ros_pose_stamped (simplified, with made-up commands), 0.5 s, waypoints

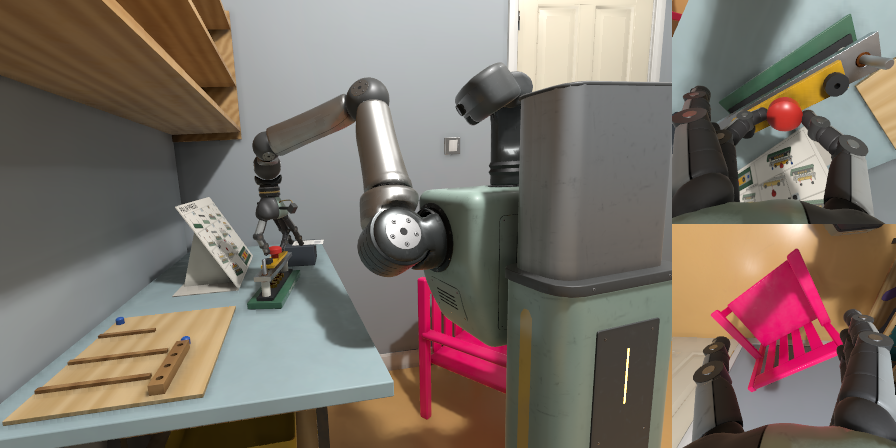R 485 -430 134, 0 0 -100, 0 100 0, 126, tips 0 -75 145, 23 74 147, 0 74 147, -23 74 147. L 481 419 131, 0 0 -100, -57 82 0, 36, tips 0 28 145, 23 -86 142, 0 -25 146, -23 -86 142. Base. Camera -491 492 338, 95 -26 -15, -27 -96 -6
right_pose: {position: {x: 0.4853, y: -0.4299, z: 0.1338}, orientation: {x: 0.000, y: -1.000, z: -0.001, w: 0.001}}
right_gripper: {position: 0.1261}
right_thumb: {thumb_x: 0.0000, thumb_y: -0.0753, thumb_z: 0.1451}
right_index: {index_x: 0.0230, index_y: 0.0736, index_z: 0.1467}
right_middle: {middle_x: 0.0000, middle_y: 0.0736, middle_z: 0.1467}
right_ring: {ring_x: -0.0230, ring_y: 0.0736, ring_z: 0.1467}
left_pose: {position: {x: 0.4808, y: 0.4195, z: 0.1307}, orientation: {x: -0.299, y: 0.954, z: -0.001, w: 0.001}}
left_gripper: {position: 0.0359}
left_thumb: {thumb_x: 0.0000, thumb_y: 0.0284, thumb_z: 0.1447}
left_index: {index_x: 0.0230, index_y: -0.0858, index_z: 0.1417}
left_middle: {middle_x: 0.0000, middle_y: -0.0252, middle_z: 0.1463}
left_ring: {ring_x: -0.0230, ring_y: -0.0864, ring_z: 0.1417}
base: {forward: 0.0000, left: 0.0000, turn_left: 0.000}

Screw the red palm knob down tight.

right_pose: {position: {x: 0.4853, y: -0.4300, z: 0.1337}, orientation: {x: 0.000, y: -1.000, z: -0.001, w: 0.001}}
left_pose: {position: {x: 0.4809, y: 0.4195, z: 0.1305}, orientation: {x: -0.303, y: 0.953, z: 0.000, w: 0.000}}
left_gripper: {position: 0.0412}
left_thumb: {thumb_x: 0.0000, thumb_y: 0.0316, thumb_z: 0.1449}
left_index: {index_x: 0.0230, index_y: -0.0870, index_z: 0.1410}
left_middle: {middle_x: 0.0000, middle_y: -0.0285, middle_z: 0.1465}
left_ring: {ring_x: -0.0230, ring_y: -0.0861, ring_z: 0.1415}
